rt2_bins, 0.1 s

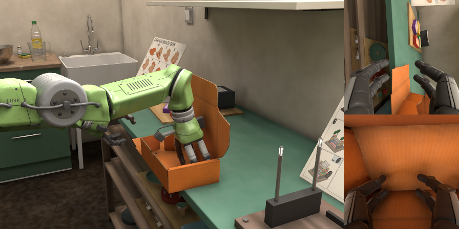R 596 -73 22, 21 0 -98, 2 100 1, 66, tips 18 -41 147, 18 42 147, -18 39 146, -18 -39 146. L 477 220 48, 85 31 -43, 48 -8 88, 56, tips 18 36 146, 18 -36 147, -18 -36 147, -18 36 147. Base. Camera 206 -845 470, 37 87 -32, 92 -39 -1

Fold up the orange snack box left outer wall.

0 128 128 128 128 128 128 129 128 128 128 128 127 128 128 128 128 128 128 128 133 127 121 128 128 128 142 128 128 128 128 128 128 128 128 128 128 128 128 128 128 128
